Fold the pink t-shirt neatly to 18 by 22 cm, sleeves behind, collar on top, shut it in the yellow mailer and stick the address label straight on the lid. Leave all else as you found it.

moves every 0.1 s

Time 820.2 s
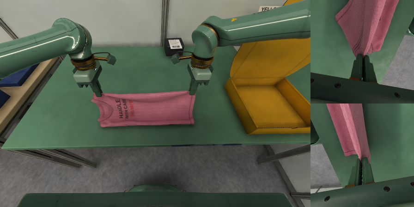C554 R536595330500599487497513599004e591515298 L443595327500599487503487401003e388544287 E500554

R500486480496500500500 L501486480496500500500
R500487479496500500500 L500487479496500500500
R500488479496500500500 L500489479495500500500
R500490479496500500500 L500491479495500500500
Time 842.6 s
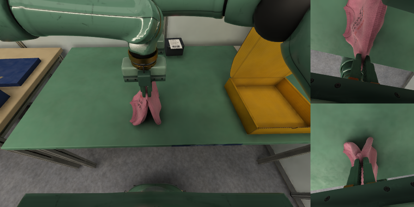C554 R491578346500600500600500503007e550515304 L493579314500600500600500503007e421519303 E500554

R500478499 L501478499499500500500
R500479499 L500479500
R500483500 L500483500
R500488500 L500488499
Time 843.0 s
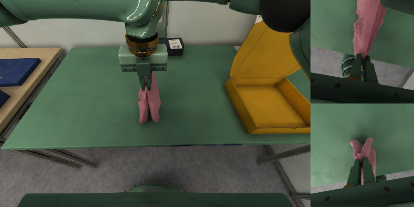C554 R491570346500600500600500503007e550511302 L493571314500600500600500503007e421513301 E500554

R500494500 L500494499
hold
R500499499
hold
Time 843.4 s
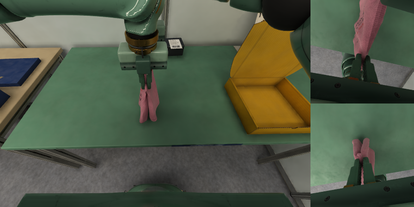C554 R491569346500600500600500503007e549510302 L493570314500600499600500503007e421512301 E500554

hold
hold
hold
hold
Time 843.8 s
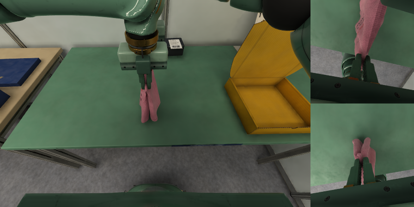C554 R491569346500600500600500503007e549510302 L493570314500600499600500503007e421512301 E500554

hold
hold
hold
hold
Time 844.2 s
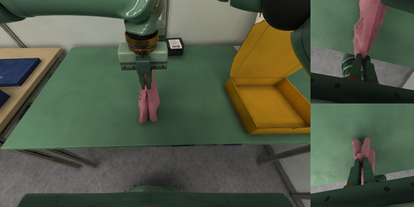C554 R491569346500600500600500503007e549510302 L493570314500600499600500503007e421512301 E500554

hold
hold
hold
R500500499500499500500
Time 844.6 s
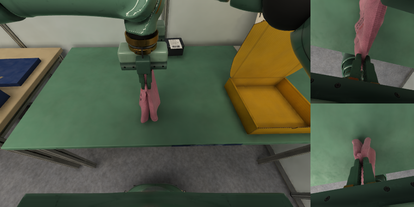C554 R491569346500600500600500503007e549510302 L493570314500600499600500503007e421512301 E500554

hold
hold
R500499500
hold
hold
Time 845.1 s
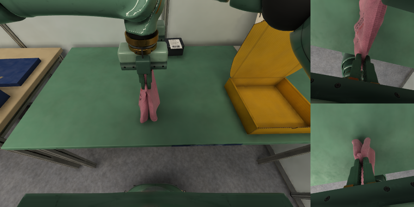C554 R491570346500600500600500504007e549510302 L493570314500600499600500503007e421512301 E500554

hold
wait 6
R498499499502500500500 L498499499502500500500
R494500499504500500500 L494500499504500500500
R491500498505501500500 L491501498506500500500
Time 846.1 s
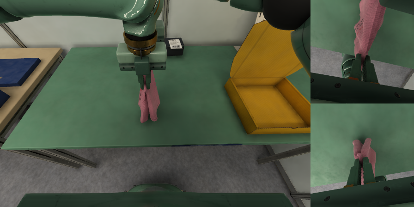C554 R490570346500600503600500504007e549510302 L491570314500600502600500503007e420512300 E500554

R489501498506501500500 L488501499507500500500
R488501498508500500500 L488501499508500500500
R488501498508500500500 L488501498508500500500
R488500498508500500500 L488500498508500500500
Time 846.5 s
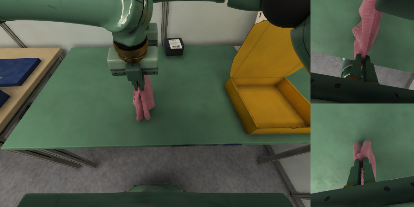C554 R485570345500599513600500503007e548509301 L487571314500599513600500503007e414512298 E500554

R488500498508500500500 L488500498508501500500
R490500498506500501500 L490500498506501500500
R494500499504500501500 L494500498504500501500
R497500499 L497500499
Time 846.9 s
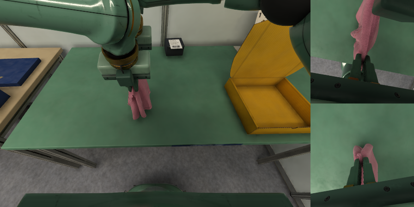C554 R481571345500598522600500503007e546508301 L483571313500598522600500503007e410511297 E500554

L500500500501500500500
R500499500
L500499499
hold
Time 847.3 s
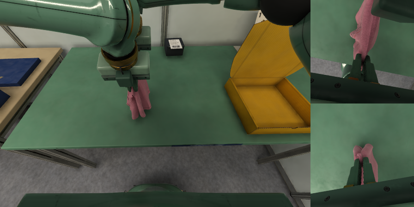C554 R481571345499598522600500503007e546508301 L482571313500597523600500503007e410511297 E500554

hold
hold
hold
hold
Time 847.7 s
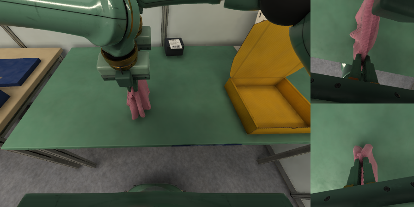C554 R481571345499598522600500503007e546508301 L482571313500597523600500503007e410511297 E500554

hold
R500499499499500500500 L500500499499500500500
R500498498498500500500 L500500498497500500500
R500497497496500500500 L500501497496500500500
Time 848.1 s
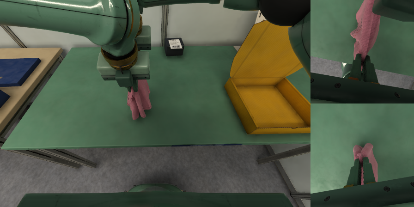C554 R481570345499598520600500503007e546508301 L482571313500598521600500502007e410511297 E500554

R500496496495500500500 L500501497495500499500
R500495496495500500500 L500501496495500499500
R500495496495500500500 L500500496495500500500e500505502
R500496496496500500500 L501500497496500500500
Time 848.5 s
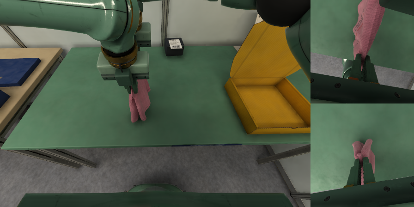C554 R481569343500599513600500503007e545508300 L482572312500599514600499502007e410513297 E500554

R500498497497500499500 L501500498497500500500
R500499499
hold
hold
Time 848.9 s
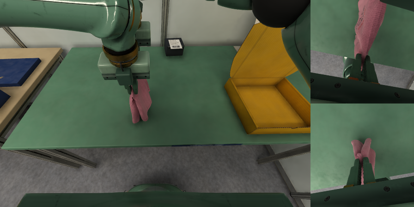C554 R481569343501599510600499503007e543509300 L482572311500599511600500502007e410514297 E500554

hold
hold
hold
hold
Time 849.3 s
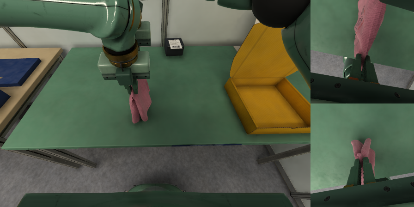C554 R481569343500599510600499503007e543509300 L482572311500599511600500502007e410514297 E500554

hold
L500500500
hold
B500498500
B500493500
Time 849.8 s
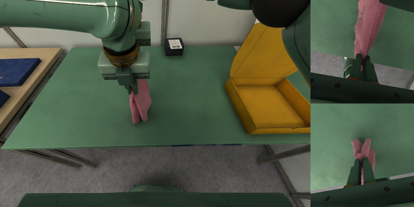C554 R481569343501599510600499503007e544509300 L482573312500599511600500502007e410514297 E500554

B500486500
L502499499 B500479500
B500471500
B500464500
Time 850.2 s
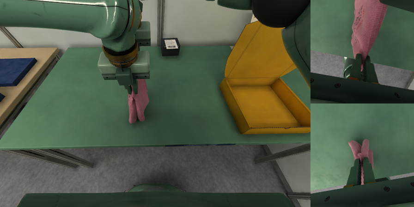C554 R481569343501599510600499503007e544509300 L482573312500599511600499502007e410514297 E500554

B500458500
B499452500
B499446500
R501499499500500501500 B500442500
